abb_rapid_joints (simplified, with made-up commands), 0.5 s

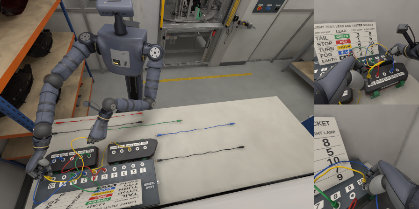R joints 72 21 -73 49 43 -37 82, 821 -151 136, 36 49 -80, 86 -50 8, 1, tips 14 36 124, 16 59 126, 7 45 63, -10 43 56, -22 42 51. L joints 37 2 -33 100 5 -79 69, 627 -22 183, 27 -54 -80, -94 -34 -8, 2, tips 14 -35 125, 16 -58 126, 6 -45 63, -10 -43 56, -22 -42 51. Torso joints 742. Base. Camera 866 344 908, -60 -6 -79, -18 98 6
T_ROB_R: MoveAbsJ [71.8,21.0,-73.1,49.4,43.4,-37.5,82.2], v10, fine, tool0;
T_ROB_R: g_MoveTo 1.2;
T_ROB_R: Set_thumb [14.1,35.6,124.0];
T_ROB_R: Set_index [15.8,58.7,125.6];
T_ROB_R: Set_middle [6.8,44.9,63.0];
T_ROB_R: Set_ring [-9.7,43.1,56.0];
T_ROB_R: Set_little [-21.9,41.6,51.1];
T_ROB_L: MoveAbsJ [37.3,2.3,-32.5,100.2,4.9,-78.7,69.0], v10, fine, tool0;
T_ROB_L: g_MoveTo 1.6;
T_ROB_L: Set_thumb [14.2,-34.8,124.6];
T_ROB_L: Set_index [15.8,-57.8,125.6];
T_ROB_L: Set_middle [6.2,-44.9,63.0];
T_ROB_L: Set_ring [-10.0,-43.0,56.0];
T_ROB_L: Set_little [-21.8,-41.8,51.0];
Set_torso [742.3];
Set_base [0.0,0.0,0.0];

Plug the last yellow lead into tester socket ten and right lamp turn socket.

T_ROB_R: MoveAbsJ [70.8,20.6,-73.1,48.8,42.5,-36.5,82.7], v30, fine, tool0;
T_ROB_R: g_MoveTo 0.3;
T_ROB_R: Set_thumb [15.2,43.6,121.6];
T_ROB_R: Set_index [17.2,51.1,123.3];
T_ROB_R: Set_middle [6.8,45.0,63.0];
T_ROB_R: Set_ring [-9.8,43.0,55.7];
T_ROB_R: Set_little [-21.4,41.3,51.5];
T_ROB_L: g_MoveTo 0.0;
T_ROB_L: Set_thumb [14.2,-44.8,121.6];
T_ROB_L: Set_index [16.8,-49.6,123.6];
T_ROB_L: Set_middle [6.0,-44.7,63.1];
T_ROB_L: Set_ring [-9.9,-42.6,56.0];
T_ROB_L: Set_little [-21.2,-41.1,51.1];
